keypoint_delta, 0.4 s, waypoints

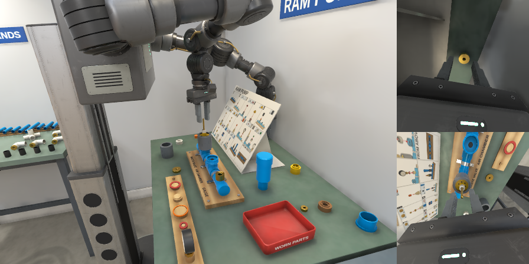R 1 280 820, 0 100 0, -78 0 -63, 29. L 306 452 1038, 0 100 0, 98 0 21, 44. Base. Camera 491, -2 38 92, 100 6 0

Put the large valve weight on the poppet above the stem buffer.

R468505443521499513481499484 L500500500 B500500500
